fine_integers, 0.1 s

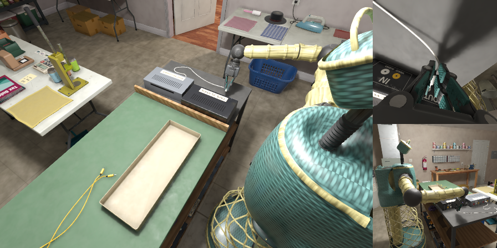R 570 -504 66, -4 35 -94, -97 -24 -5, 10. Base. Camera 192 474 919, 37 -51 -78, -80 -59 0
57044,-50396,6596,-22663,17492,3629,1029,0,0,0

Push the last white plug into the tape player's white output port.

55499,-49522,6220,-20884,18051,5290,0,-11,0,-4
